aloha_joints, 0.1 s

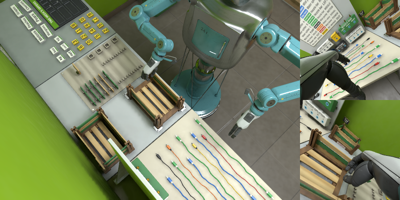R joints 53 36 -64 122 22 -100 81, 455 -144 163, 4 3 -100, 97 -24 3, 14, tips 15 32 124, 23 62 125, 6 61 125. L joints 34 92 -40 127 60 -53 47, 407 389 219, 0 0 -100, -100 0 0, 96, tips 15 12 123, 21 -106 124, 4 -106 125. Torso joints 411. Base. Camera 981 289 1476, -29 -24 -92, -64 77 0
[0.592, 1.609, -0.697, 2.216, 1.039, -0.926, 0.815, 1.00, 0.015, 0.012, 0.123, 0.021, -0.106, 0.124, 0.004, -0.106, 0.125, 0.920, 0.620, -1.122, 2.123, 0.388, -1.740, 1.406, 0.15, 0.015, 0.032, 0.124, 0.023, 0.062, 0.125, 0.006, 0.061, 0.125, 0.411, 0.000, 0.000, 0.000]

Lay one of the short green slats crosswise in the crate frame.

[0.592, 1.608, -0.697, 2.215, 1.041, -0.928, 0.813, 1.00, 0.015, 0.012, 0.123, 0.021, -0.106, 0.124, 0.004, -0.106, 0.125, 0.920, 0.619, -1.122, 2.123, 0.389, -1.740, 1.406, 0.15, 0.015, 0.032, 0.124, 0.023, 0.062, 0.126, 0.006, 0.061, 0.125, 0.411, 0.047, -0.022, 0.003]
